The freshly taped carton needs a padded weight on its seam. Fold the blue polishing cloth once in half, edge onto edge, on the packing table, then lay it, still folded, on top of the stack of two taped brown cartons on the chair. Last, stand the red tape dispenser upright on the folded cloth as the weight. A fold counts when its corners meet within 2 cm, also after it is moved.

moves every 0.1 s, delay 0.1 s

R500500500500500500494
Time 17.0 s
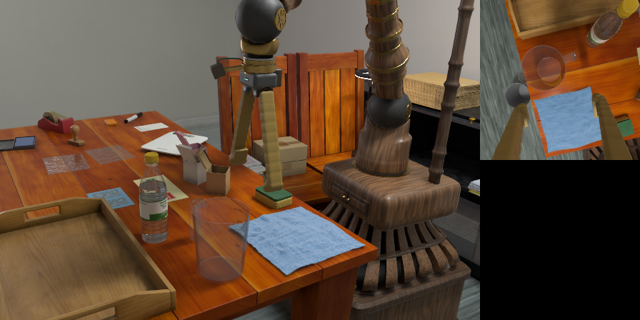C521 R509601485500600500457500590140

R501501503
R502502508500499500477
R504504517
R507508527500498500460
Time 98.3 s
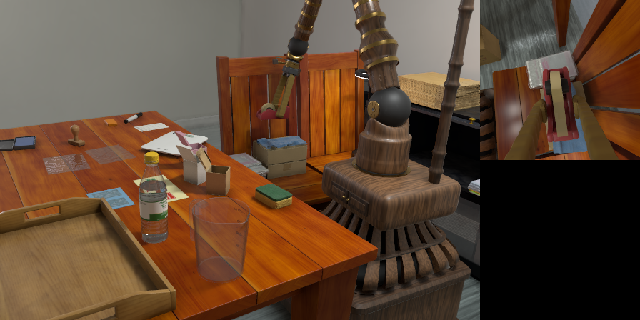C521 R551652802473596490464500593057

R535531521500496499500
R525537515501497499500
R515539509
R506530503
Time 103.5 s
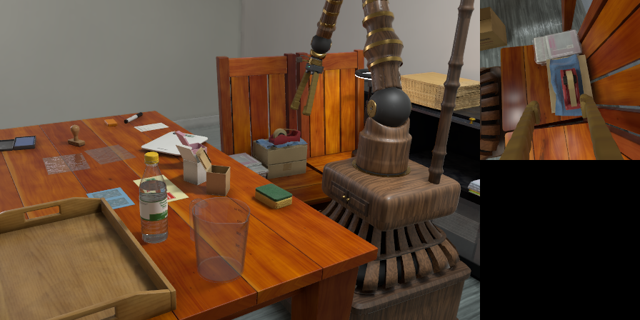C521 R578648805475596489460500592090

R492501490499513496500
R490502487499516496500
R489502485498518495500
R489502485498518495494
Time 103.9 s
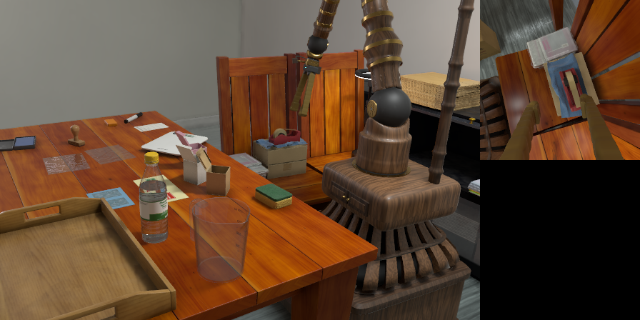C521 R574649800479597492481504598087

R489502485498517495492
R489503485498518495500
R489503486499518495500
R489503485498518496500
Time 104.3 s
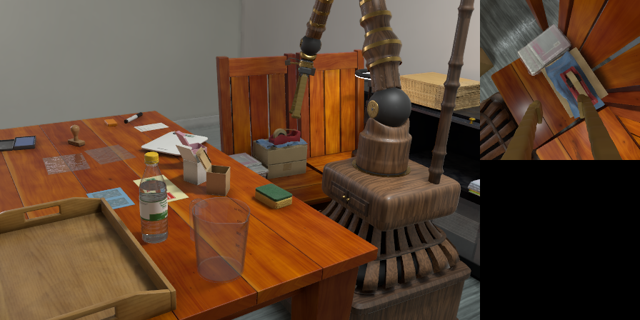C521 R570650794485599494505506600079

R489503485498518496495
R489506485499518496500
R488508485499518497497
R488511484499518497500
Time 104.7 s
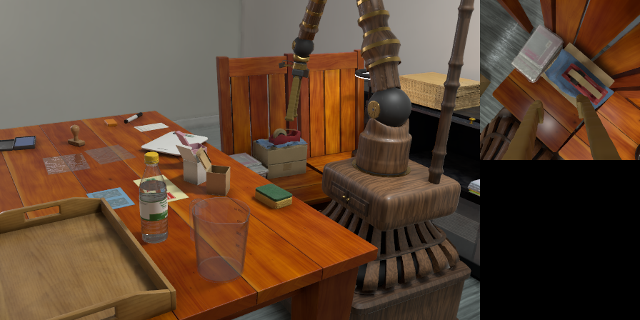C521 R565652788490599496532507595074

R489513483499519498500
R488514483500519498500
R488514484500518498495
R488514483500518498500
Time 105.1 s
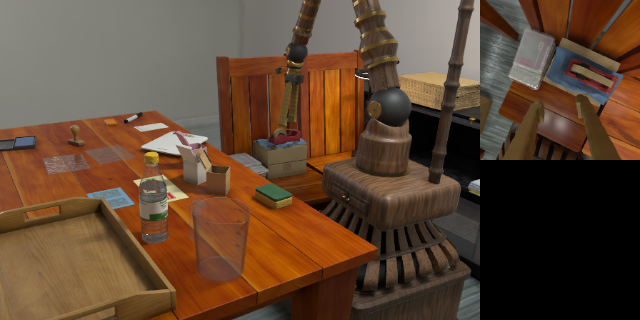C521 R560658781494600498557505582072

R489514483500519498497
R489514484499519498500
R488515484499518498500
R489514484500517498500
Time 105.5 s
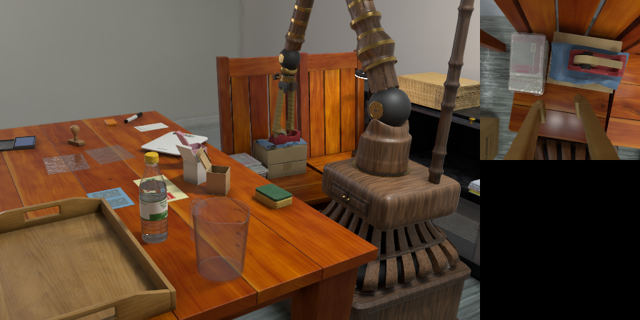C521 R555664773497600500578502563065

R490511486500515499497
R493508490500511500500
R496505494500507500500
R498502497500504500500
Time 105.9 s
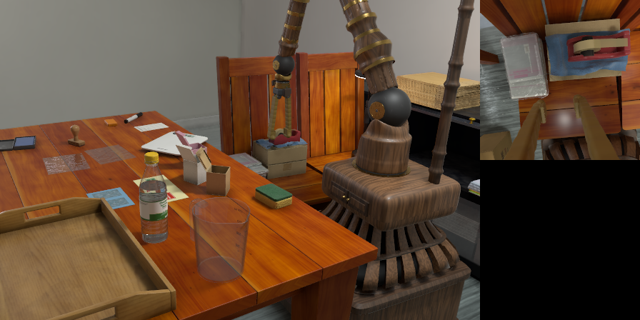C521 R551670767500600500590500543062

hold
hold
R500494500499500500504
R499486499499500500517
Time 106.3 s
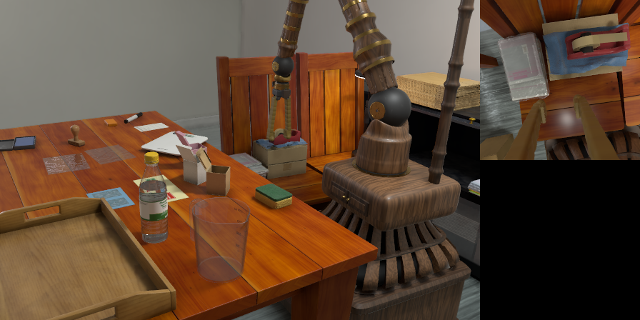C521 R550670767500600500591500541062

R499474498
R499465498500500500529
R499460497
R499461497500500500533
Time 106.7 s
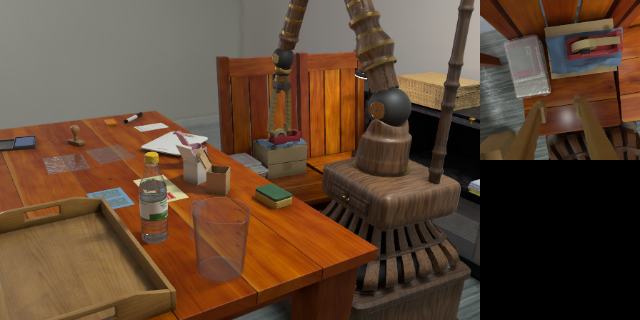C521 R550660766500600500591500541062

R500470498
R500482499
R500492499
hold
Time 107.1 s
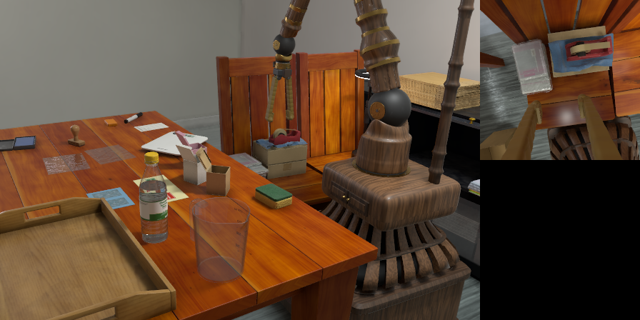C521 R550647765500600500591500541086

hold
hold
hold
hold
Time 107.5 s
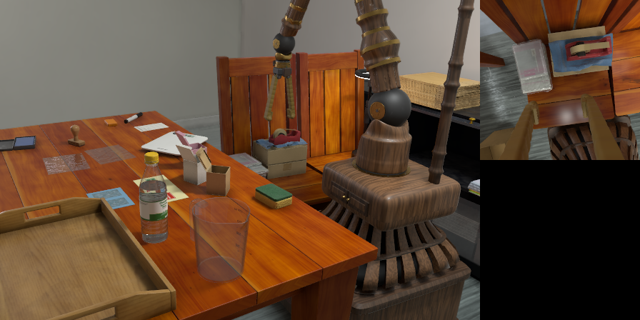C521 R550646765500600500591500541095

hold
hold
hold
hold
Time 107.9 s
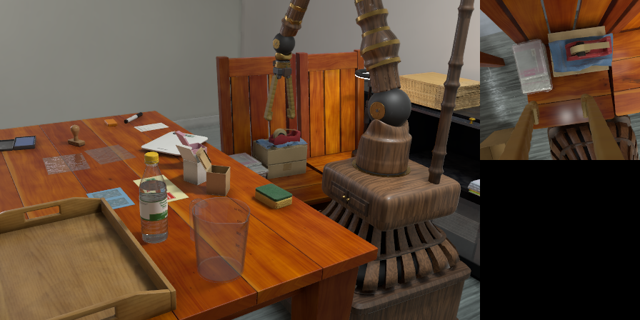C521 R550646765500600500591500541095

done
